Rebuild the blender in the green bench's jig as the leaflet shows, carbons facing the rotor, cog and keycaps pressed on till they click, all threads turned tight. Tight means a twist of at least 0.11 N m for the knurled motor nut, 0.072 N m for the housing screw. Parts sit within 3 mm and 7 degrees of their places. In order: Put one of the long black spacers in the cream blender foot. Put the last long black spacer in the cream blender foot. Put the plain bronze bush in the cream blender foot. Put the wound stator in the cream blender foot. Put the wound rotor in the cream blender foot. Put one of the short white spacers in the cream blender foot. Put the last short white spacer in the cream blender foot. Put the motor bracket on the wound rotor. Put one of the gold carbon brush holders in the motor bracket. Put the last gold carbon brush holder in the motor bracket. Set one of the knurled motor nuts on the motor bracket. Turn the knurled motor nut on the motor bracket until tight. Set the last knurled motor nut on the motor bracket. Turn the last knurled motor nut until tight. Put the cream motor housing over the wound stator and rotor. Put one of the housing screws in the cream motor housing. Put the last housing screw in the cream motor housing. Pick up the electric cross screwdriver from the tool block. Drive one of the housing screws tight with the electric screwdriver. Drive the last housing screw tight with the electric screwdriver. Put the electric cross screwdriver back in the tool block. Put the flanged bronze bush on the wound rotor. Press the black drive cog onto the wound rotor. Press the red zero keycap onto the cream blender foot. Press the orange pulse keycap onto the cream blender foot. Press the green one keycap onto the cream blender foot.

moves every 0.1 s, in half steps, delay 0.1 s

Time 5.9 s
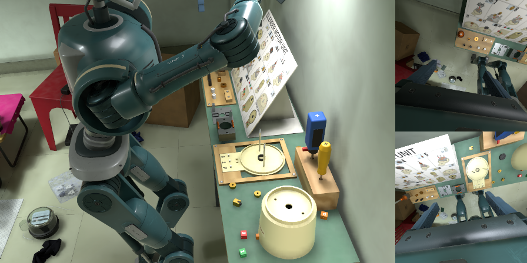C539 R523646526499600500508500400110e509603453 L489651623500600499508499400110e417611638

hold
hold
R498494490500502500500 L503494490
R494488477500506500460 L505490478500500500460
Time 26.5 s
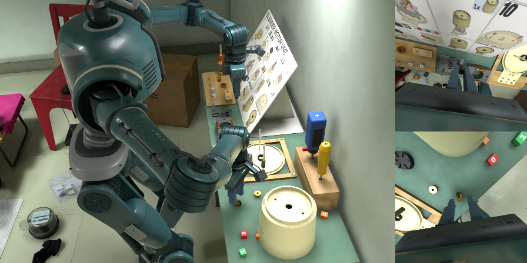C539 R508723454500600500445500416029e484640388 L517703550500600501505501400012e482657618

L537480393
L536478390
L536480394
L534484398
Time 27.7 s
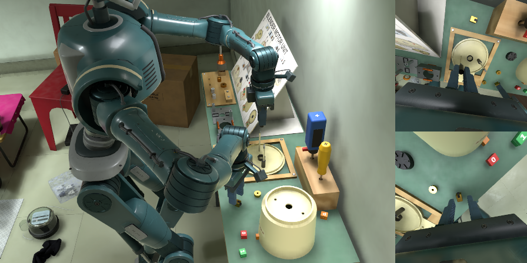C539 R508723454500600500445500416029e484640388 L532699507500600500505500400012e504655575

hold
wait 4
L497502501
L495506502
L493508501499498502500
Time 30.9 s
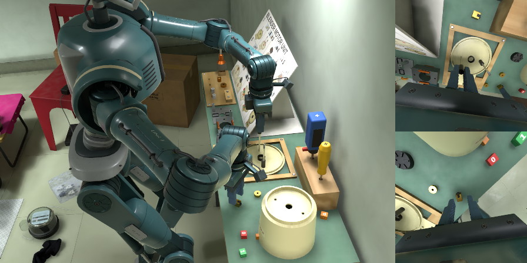C539 R508723454500600500445500416029e484640388 L531706507499600500506500400012e503659576

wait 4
L500504500
L500508500
L500510500
hold
hold
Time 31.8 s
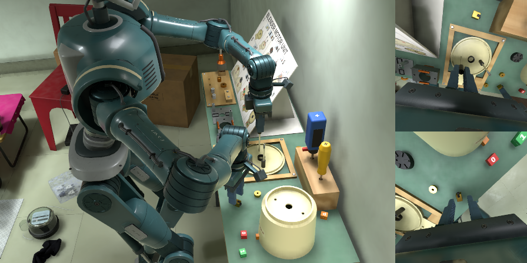C539 R508723454500600500445500416029e484640388 L531706507499600500506500400012e503659576

L500508500
L501508498
L500508500
L497506501
L499508502
L501508503
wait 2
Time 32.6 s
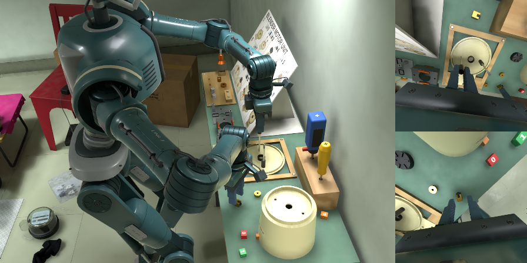C539 R508723454500600500445500416029e484640388 L531706507499600500506500400012e503659576

L504508502
hold
L503508499
L500502500
L497502501
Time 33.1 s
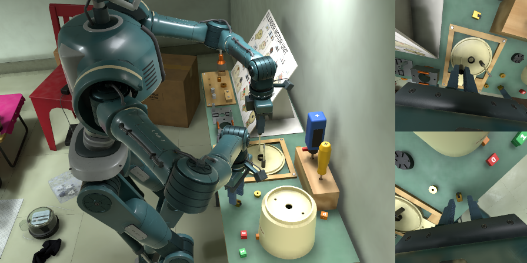C539 R508723454500600500445500416029e484640388 L531707507499600500506500400012e503659576

L499504502
L500506500
L500508500
L500508500
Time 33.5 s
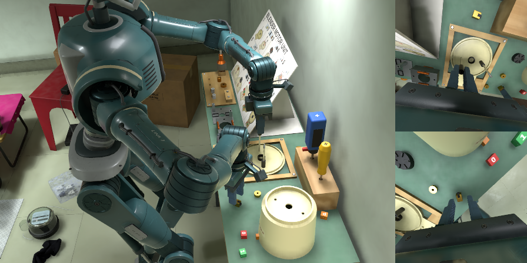C539 R508723454500600500445500416029e484640388 L531707507499600500506500400012e503660576

L500508500
L500508500
L500510500
L500508500
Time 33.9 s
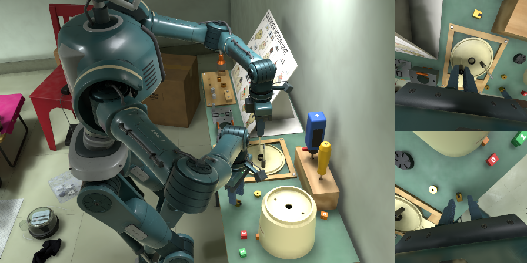C539 R508723454500600500445500416029e484640388 L531709507499600500506500400012e502661576

L500508500
L500508500
L500508500
L500508500
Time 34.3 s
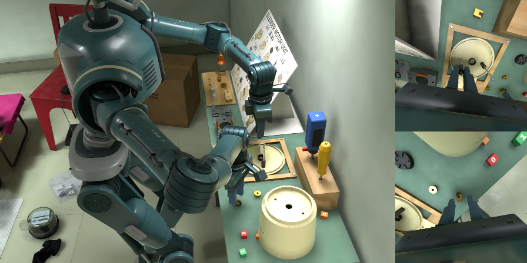C539 R508723454500600500445500416029e484640388 L531711507499600500506500400012e502661576

L500508500
L500508500
L500508500
L498508499
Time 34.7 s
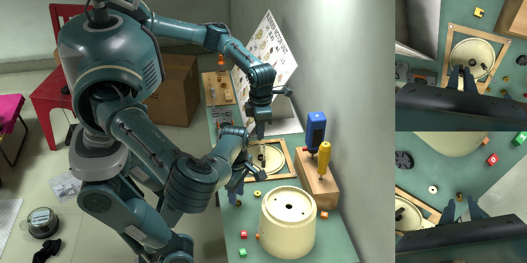C539 R508723454500600500445500416029e484640388 L531713507499600500506500400012e502662576

L498508499
L500508500
L500508500
L500508500
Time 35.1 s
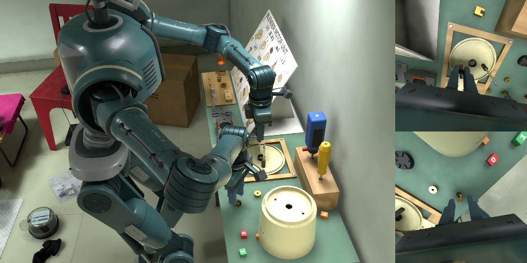C539 R508723454500600500445500416029e484640388 L531714507499600500506500400012e502663576

L500508500
L500508500
L500508500
L500508500
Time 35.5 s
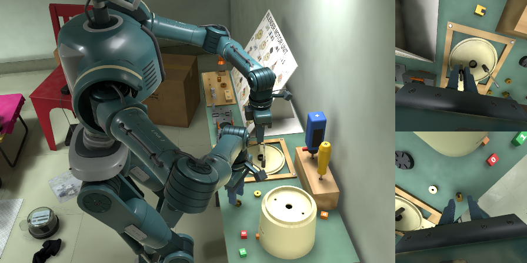C539 R508723454500600500445500416029e484640388 L531716507499600500506500400012e501664576

L500508500
L500508500
L500508500
L500508500
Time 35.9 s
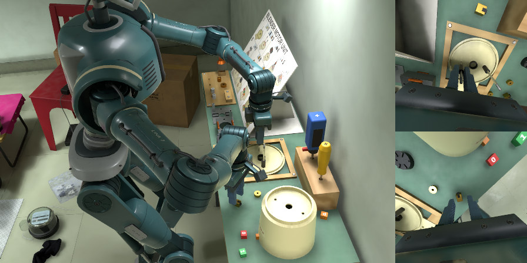C539 R508723454500600500445500416029e484640388 L531718507499600500506500400012e501665576

L500508500
L500508500
L500508500
L498508499
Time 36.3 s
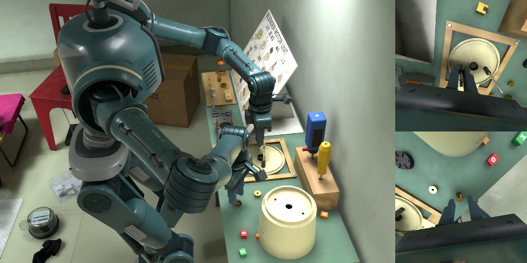C539 R508723454500600500445500416029e484640388 L531719507499600500506500400012e501665575

L498508499
L500508500
L500508500
L500508500
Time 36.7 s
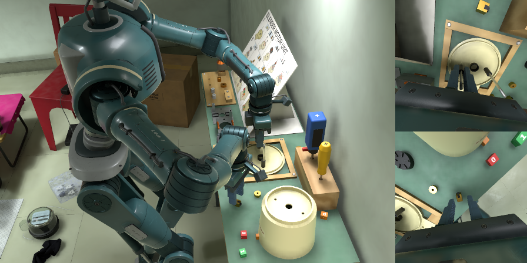C539 R508723454500600500445500416029e484640388 L531721507499600500506500400012e500666575

L500508500
L500508500
L499508502
L499508502
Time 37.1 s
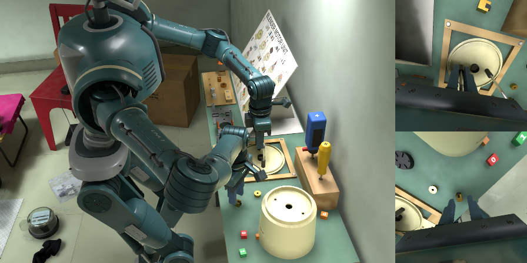C539 R508723454500600500445500416029e484640388 L531723507499600500506500400012e500667575

L500508500
L500508500
L500508500
L500508500
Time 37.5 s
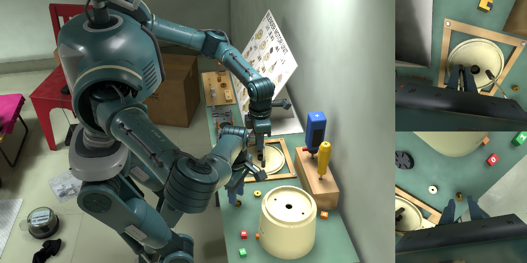C539 R508723454500600500445500416029e484640388 L531724507499600500506500400012e500668575

L500508500
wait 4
L499508502
L499506502502500501500
L500500500500500500500
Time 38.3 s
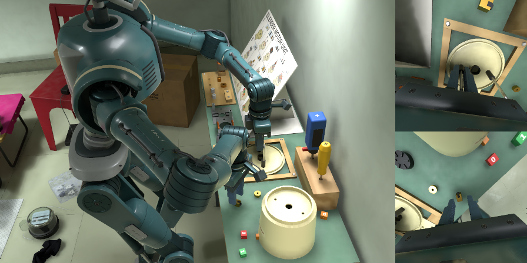C539 R508723454500600500445500416029e484640388 L531725507499600500506500400012e500668575

hold
hold
hold
hold
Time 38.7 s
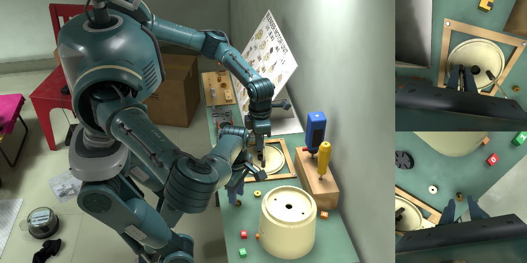C539 R508723454500600500445500416029e484640388 L531725507499600500506500400012e500668575

hold
hold
L500500500500502500500
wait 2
L500500500500500500510
L500500500500500500508
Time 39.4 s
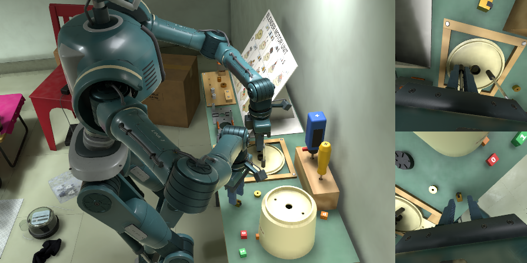C539 R508723454500600500445500416029e484640388 L531725507499600500506500400012e500668575

hold
hold
L500498500
L500488500
L500472500
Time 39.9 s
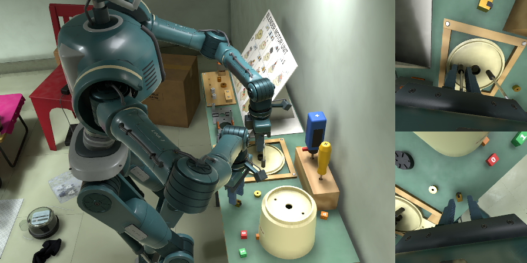C539 R508723454500600500445500416029e484640388 L531725507499600500506500400020e500668575

L502450501
L502428501
L501412498
L499406502
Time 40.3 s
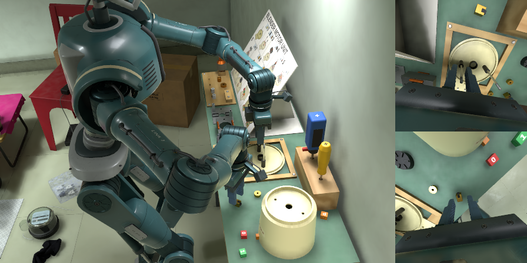C539 R508723454500600500445500416029e484640388 L531712507499600500505500400020e502662576

L497418510
L495440522500498500512e507466522
L491468543501496498500e497484539
L485494562502494496500e486500561
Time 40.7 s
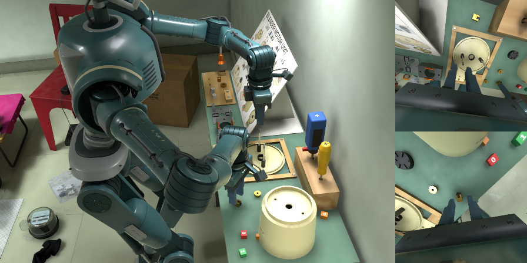C539 R508723454500600500445500416029e484640388 L530698509500600500506500400025e503656578

L478512584500494496500
L475520598500494496500
L473524606500492496500
L474524604501492494500
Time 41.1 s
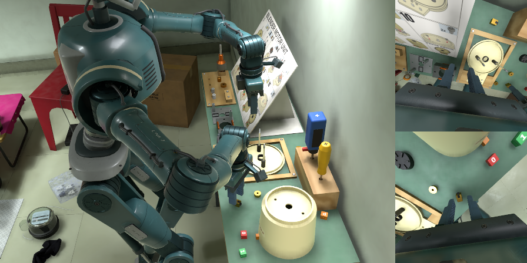C539 R508723454500600500445500416029e484640388 L526699526503600500510500400032e498658594

L473526606503492495500
L472526605503492495500
L471526607501492494500
L472524608501494494500e415486584
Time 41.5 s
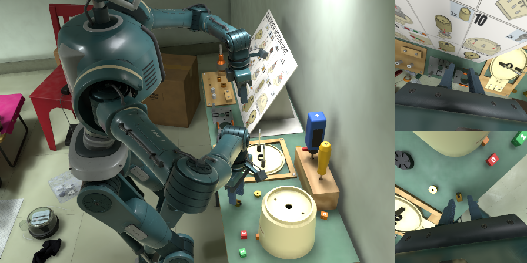C539 R508723454500600500445500416029e484640388 L520704548508600501516500401032e485660614

L472524608502494496500e411476577
L472524608502492496500
L472524608503492495500
L472524608503492495500
